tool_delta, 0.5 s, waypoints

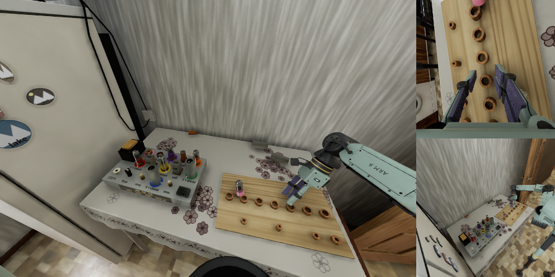R 315 505 283, -43 88 -20, 34 37 87, 38. Base. Head 20 38. Camera 565, 0 62 79, 100 0 0

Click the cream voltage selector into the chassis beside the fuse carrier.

R491528452472446518500 B500500500
